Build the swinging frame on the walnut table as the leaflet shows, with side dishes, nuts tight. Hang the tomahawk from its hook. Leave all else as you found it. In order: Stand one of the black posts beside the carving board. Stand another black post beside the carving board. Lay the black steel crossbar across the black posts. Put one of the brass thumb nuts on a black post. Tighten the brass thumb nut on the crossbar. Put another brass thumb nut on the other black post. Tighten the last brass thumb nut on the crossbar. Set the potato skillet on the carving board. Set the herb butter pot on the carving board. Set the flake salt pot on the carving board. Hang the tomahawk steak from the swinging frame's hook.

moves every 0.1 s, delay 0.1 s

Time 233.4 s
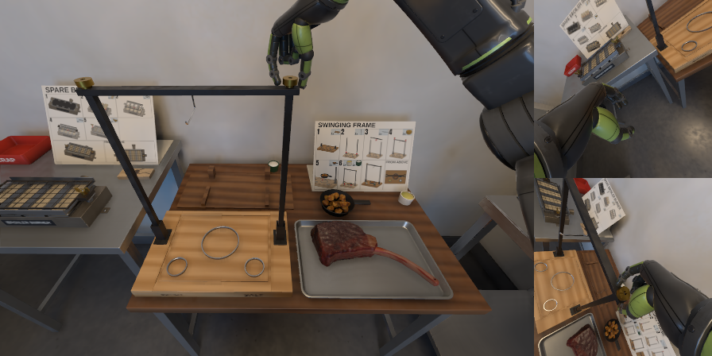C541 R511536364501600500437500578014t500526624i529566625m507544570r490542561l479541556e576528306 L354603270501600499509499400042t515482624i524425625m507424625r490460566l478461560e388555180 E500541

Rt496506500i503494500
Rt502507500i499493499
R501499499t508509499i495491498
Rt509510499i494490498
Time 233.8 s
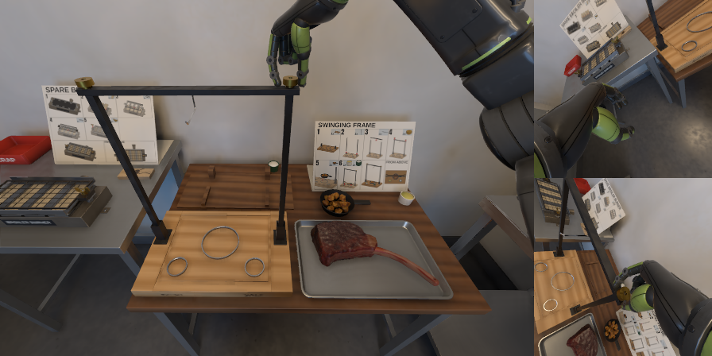C540 R511536363501600500437501578001t500534624i529555624m507544570r490542561l479541556e576528306 L354603270501600499509499400042t515482624i524425625m507424625r490460566l478461560e388555180 E500541

Rt509505500i496495499
hold
hold
hold
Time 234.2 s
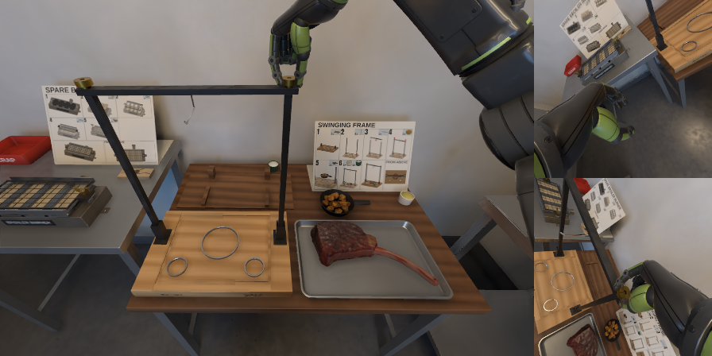C540 R511535363501600500437500578001t503533625i528555624m507544570r490542561l479541556e576528306 L354603270501600499509499400042t515482624i524425625m507424625r490460566l478461560e388555180 E500541

Ri498497498
Rt505504499
hold
Ri497498499
hold
Rt502505499i499498499
Rt497500499i503503500
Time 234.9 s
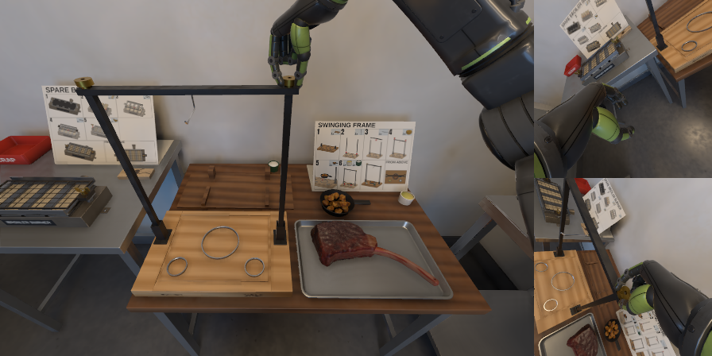C540 R511536363501600500437501578003t504533624i526556624m507544570r490542561l479541556e576528306 L354603270501600499509499400042t515482624i524425625m507424625r490460566l478461560e388555180 E500541

Rt494496500i506507501
Rt495494500i503508501
Rt501493500i497508501
Rt509493500i490507500
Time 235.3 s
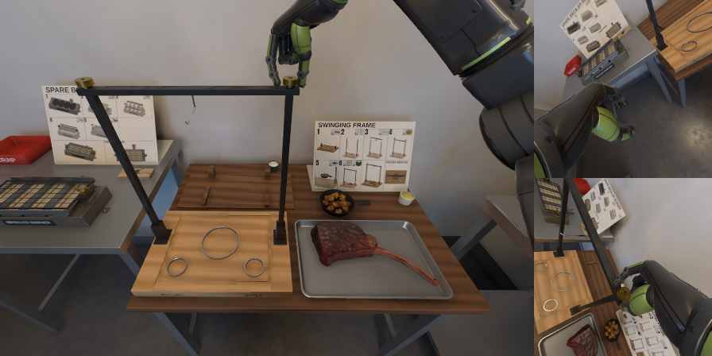C540 R511536364501600500437500578012t499527624i530565625m507544570r490542561l479541556e576528306 L354603270501600499509499400042t515482624i524425625m507424625r490460566l478461560e388555180 E500541

Rt514494500i487506500
Rt499500500i501500500
Rt501500501i499501501m500500502r500499501
Rt506500500i496502501m500499505r500498504l500500502
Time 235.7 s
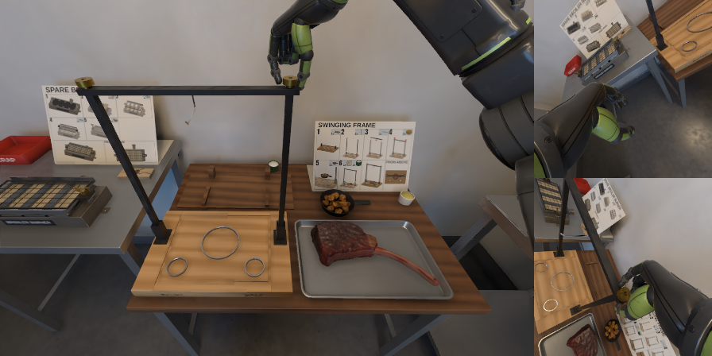C540 R511535363501600500437500578018t506524625i524569625m507544570r490542562l479541556e576528306 L354603270501600499509499400042t515482624i524425625m507424625r490460566l478461560e388555180 E500541

hold
Rt506509500i494498500r500499503l500498503
Rt501506500i497495500
Rt501506500i499494500
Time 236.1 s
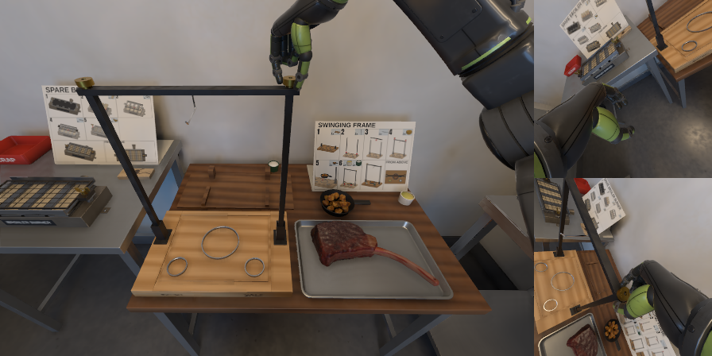C540 R511536363501600500437500578013t515529625i515570626m507543575r490540566l478539559e576528306 L354603270501600499509499400042t515482624i524425625m507424625r490460566l478461560e388555180 E500541

Rt500505499i500499499
hold
Rt500503499i500493499m500500499
Rt501506498i501486497m500500497r500500498l501501498
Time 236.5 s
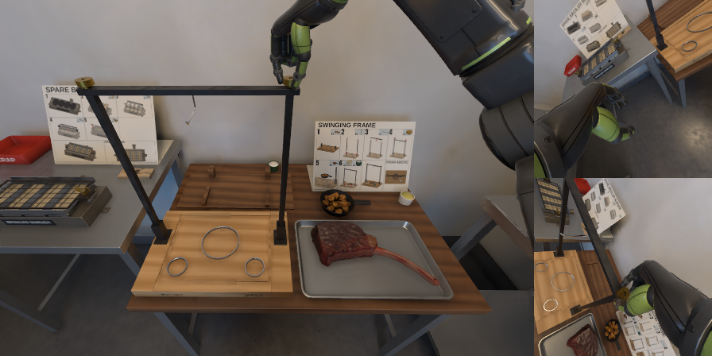C540 R511536363501600500437500578010t515531624i515570626m507543574r490540566l478539560e576528306 L354603270501600499509499400042t515482624i524425625m507424625r490460566l478461560e388555180 E500541

Rr500500497
Rt501507498m500500497l501501497
Rt500508498i501490498m500500497r500500497
Rm500500497r500500497l500500498
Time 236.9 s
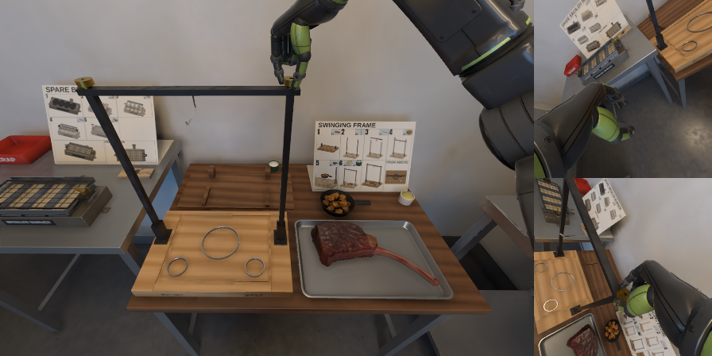C540 R511536363501600500437501578010t515530624i515566625m507543570r490540563l479540557e576528306 L354603270501600499509499400042t515482624i524425625m507424625r490460566l478461560e388555180 E500541

Rm500500497r500500497l500500498
hold
Rm500500497r500500497l500501498
hold
Rm500500497r500501498l500501498
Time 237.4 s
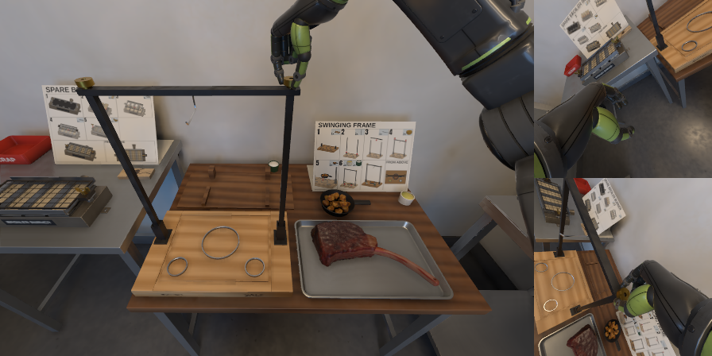C540 R511536363501600500437500578010t515530624i515567626m507543566r490540559l478541554e576528306 L354603270501600499509499400042t515482624i524425625m507424625r490460566l478461560e388555180 E500541

hold
Rm500501498r500501499l500501498
hold
Rm500501499r499501499
hold
hold
Rm500501499r500501499
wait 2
Rt501506499i501494499m500500501r500499501l500500501
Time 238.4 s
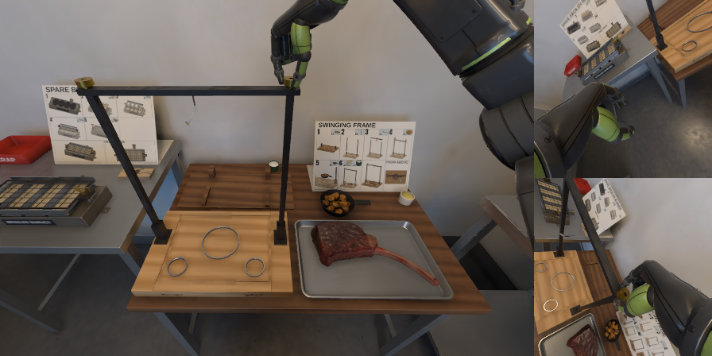C540 R511536363501600500437500578011t515530624i515567626m507545563r490542557l478542552e576528306 L354603270501600499509499400042t515482624i524425625m507424625r490460566l478461560e388555180 E500541

Rt500497500i500503500m500499502r500499502
Rt499495500i501505500m500499503r500499503l500499502
Rt494496500i506503500m500499503l501499502
Rt488500500i511498500m500500503r500500502
Rt485506500i514494500r500500502l501500502
Rt488508500i510492500m500500502
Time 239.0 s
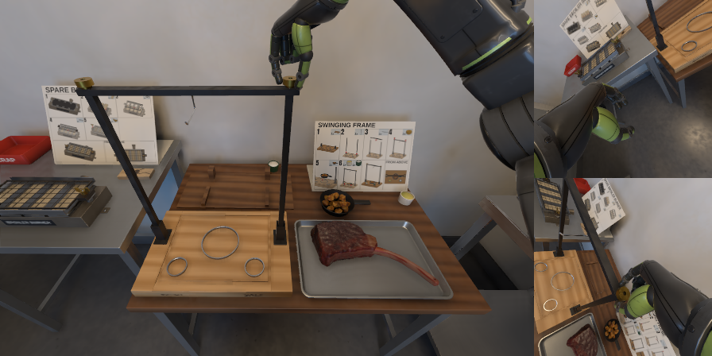C540 R511536364501600500437500578015t507527624i524569626m507544567r490541560l478541554e576528306 L354603270501600499509499400042t515482624i524425625m507424625r490460566l478461560e388555180 E500541

Rt496509499i504492499
Rt504510499i497491498r500500501
Rt508511499i494490498m500500501l500500501
Rt510508500i496494499
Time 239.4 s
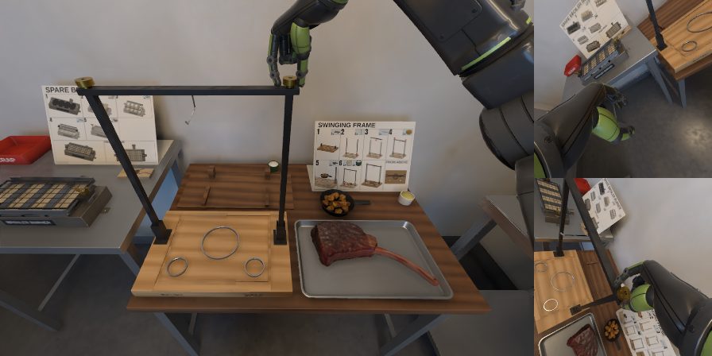C540 R511536363501600500437501578002t500535624i528559625m507544568r490541561l479541555e576528306 L354603270501600499509499400042t515482624i524425625m507424625r490460566l478461560e388555180 E500541

Ri497496499r500500501
Rt509506499i497496498
Rt509506498i496497498
Rt509506498i494497498
